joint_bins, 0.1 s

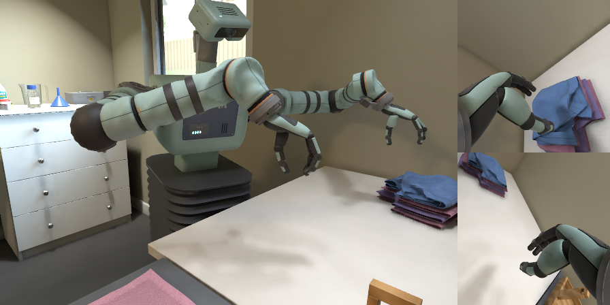R joints 88 46 -49 99 96 -82 42, 577 -13 202, 6 7 -100, 64 76 9, 24, tips 13 21 104, 18 58 105, 3 58 105. L joints 11 89 20 122 87 -103 100, 486 461 199, 13 7 -99, -81 -57 -15, 63, tips 13 -1 104, 17 -77 105, 3 -77 105. Torso joints 149. Base. Camera 1008 -382 366, -86 44 -23, 45 89 1

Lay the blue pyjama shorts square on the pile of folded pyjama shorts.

128 128 128 128 128 128 128 77 128 128 128 128 128 128 128 128 128 125 134 132 127 139 121 137 202 128 128 128 128 128 128 128 128 128 128 128 128 128
